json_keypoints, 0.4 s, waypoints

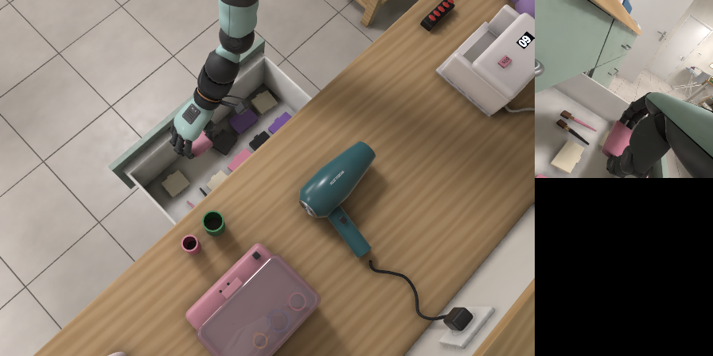R 155 -330 212, 9 -7 -99, 0 -100 7, 53, tips 15 11 124, 23 79 126, 5 78 126, -14 79 122, -34 73 110. Camera 520 -515 1297, -16 22 -96, 71 71 4
{"arm": {"points": [144.5, -322.0, 331.6, 155.3, -293.9, 209.9, 155.0, -366.7, 214.9], "thumb": [15.3, 10.6, 124.3], "index": [23.3, 78.5, 125.6], "middle": [5.0, 78.4, 125.5], "ring": [-13.6, 78.5, 121.8], "little": [-33.6, 73.4, 109.7]}}

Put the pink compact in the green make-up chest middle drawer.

{"arm": {"points": [144.5, -322.0, 231.8, 155.3, -301.5, 110.5, 155.1, -359.0, 114.5], "thumb": [15.3, 15.9, 124.2], "index": [23.3, 76.0, 125.3], "middle": [5.0, 76.1, 124.5], "ring": [-13.6, 77.1, 121.6], "little": [-34.0, 73.1, 109.7]}}
